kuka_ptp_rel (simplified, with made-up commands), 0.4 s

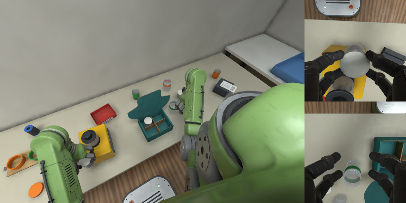R joints 36 -17 58 74 114 155 -12, 387 -421 190, 0 0 -100, 0 100 0, 49, tips 19 -33 147, 18 33 147, -18 33 147, -18 -32 147. L joints -5 -39 67 90 105 165 20, 370 169 207, 0 0 -100, 1 100 0, 35, tips 19 25 146, 18 -27 146, -18 -28 146, -18 27 146. Torso joints 760. Base. Camera 95 -37 859, 52 -28 -81, -48 -88 0

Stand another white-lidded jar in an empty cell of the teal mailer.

R: PTP_REL {A1 0.05, A2 0.03, A3 -0.03, A4 -0.02, A5 0.04, A6 -0.02, A7 -0.02}
R: GRIP(49.1)
L: PTP_REL {A1 -0.07, A2 -0.03, A3 0.03, A4 0.01, A5 -0.04, A6 0.02, A7 0.04}
L: GRIP(20.3)
L: SET_ring({ring_x 1.0, ring_y -0.9, ring_z 0.2})
SET_base({forward -1.8, left -116.2, turn_left 0.17})
